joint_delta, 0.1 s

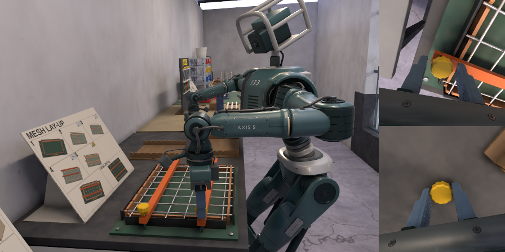R joints 98 93 -110 115 -96 80 -17, 332 -447 14, 0 0 -100, -63 78 0, 31. L joints 104 90 -105 101 90 -88 9, 370 500 69, 1 0 -100, -3 -100 0, 44. Torso joints 316. Base. Camera 411 1190 436, -3 -97 -22, -100 4 -5

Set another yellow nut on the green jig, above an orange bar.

R509505515505509522499470 B500500500
